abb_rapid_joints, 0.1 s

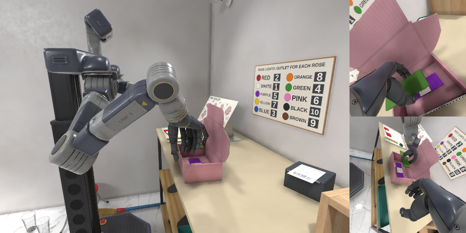R joints 94 62 -50 88 92 -110 -60, 334 -472 201, 0 0 -100, 64 77 0, 42, tips 15 18 124, 21 75 126, 4 75 126, -12 76 121, -27 77 109. L joints -23 77 -82 64 39 -86 82, 468 -216 123, -1 0 -100, -100 9 1, 50, tips 15 -11 124, 23 -75 125, 6 -76 125, -10 -43 56, -22 -42 51. Torso joints 565. Base. Camera 220 -948 414, 20 96 -21, 98 -21 -2
T_ROB_R: MoveAbsJ [93.9,62.0,-49.5,88.1,92.5,-109.6,-59.6], vmax, fine, tool0;
T_ROB_R: g_MoveTo 41.6;
T_ROB_R: Set_thumb [15.0,18.4,124.5];
T_ROB_R: Set_index [21.0,75.2,125.6];
T_ROB_R: Set_middle [4.3,74.8,125.6];
T_ROB_R: Set_ring [-12.1,75.7,121.3];
T_ROB_R: Set_little [-27.2,77.3,109.4];
T_ROB_L: MoveAbsJ [-23.4,77.4,-81.6,64.2,38.7,-86.3,81.8], vmax, fine, tool0;
T_ROB_L: g_MoveTo 49.8;
T_ROB_L: Set_thumb [14.9,-10.7,124.2];
T_ROB_L: Set_index [23.4,-75.5,125.2];
T_ROB_L: Set_middle [5.9,-75.5,125.1];
T_ROB_L: Set_ring [-10.1,-43.2,55.7];
T_ROB_L: Set_little [-21.8,-41.7,50.7];
Set_torso [565.2];
Set_base [0.0,0.0,0.0];

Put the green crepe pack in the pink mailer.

T_ROB_R: MoveAbsJ [93.9,61.8,-49.6,88.2,92.4,-109.6,-59.6], vmax, fine, tool0;
T_ROB_R: g_MoveTo 41.4;
T_ROB_R: Set_thumb [14.9,18.8,124.7];
T_ROB_R: Set_index [21.2,75.9,125.7];
T_ROB_R: Set_ring [-12.1,75.6,121.3];
T_ROB_R: Set_little [-27.2,77.4,109.4];
T_ROB_L: MoveAbsJ [-28.5,74.9,-82.5,55.9,36.8,-80.8,82.3], vmax, fine, tool0;
T_ROB_L: g_MoveTo 34.9;
T_ROB_L: Set_thumb [15.7,-25.8,122.6];
T_ROB_L: Set_index [22.8,-68.2,124.2];
T_ROB_L: Set_middle [5.7,-67.0,123.0];
T_ROB_L: Set_ring [-10.4,-42.6,55.7];
T_ROB_L: Set_little [-21.4,-41.7,50.7];
